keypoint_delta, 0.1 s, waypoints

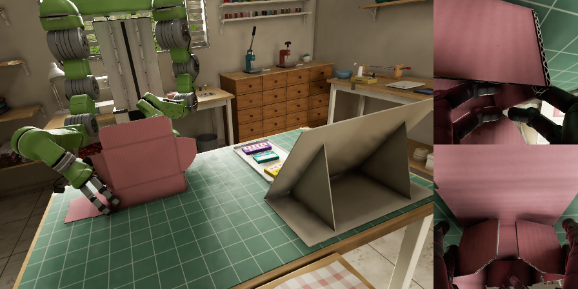R -366 425 638, 54 82 19, -34 0 94, 126, tips 19 -79 144, 18 80 144, -18 84 142, -18 -75 146. L -160 395 706, 39 71 -59, 84 -2 54, 16, tips 19 18 130, 18 -14 129, -18 -11 130, -18 10 129. Base. Camera 453, -4 41 91, 100 9 0

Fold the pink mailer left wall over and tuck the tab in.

R502500500499502503496502502t500500500i500499500m500495502r500507503 L492499498520497520519497506t500501499i500498500m500497500r500502500 B500500500
